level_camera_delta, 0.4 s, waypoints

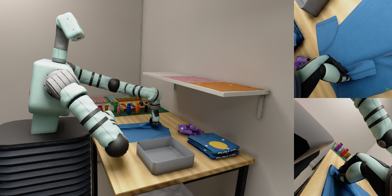R -263 436 1111, -19 87 45, -21 -48 85, 0, tips 12 30 105, 18 41 105, 4 44 107. L 45 424 1175, -27 73 63, -51 -66 55, 0, tips 14 -32 106, 18 -44 106, 5 -41 103. Base. Camera 1242, 1 22 98, 100 -4 0

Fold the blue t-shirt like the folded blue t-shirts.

R499501501500500500501t506534481i496476486m500484491 L497509507502501503500t504463480i498523487m500508496 B501500499
